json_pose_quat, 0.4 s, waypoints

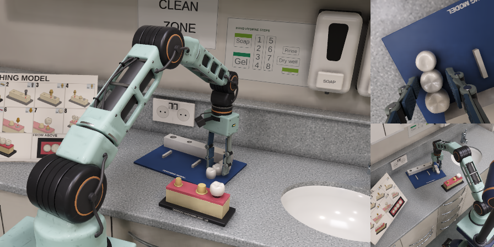R 621 -147 37, -1 0 -100, 39 92 -1, 49. Base. Camera -515 -394 639, 88 28 -37, 32 -95 4
{"arm": {"position": [0.621, -0.147, 0.037], "rotation": [0.004, -0.200, -0.980, 0.002], "gripper": 0.049}, "base": [0.000, 0.000, 0.000]}

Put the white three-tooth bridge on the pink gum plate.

{"arm": {"position": [0.621, -0.148, 0.037], "gripper": 0.026}}
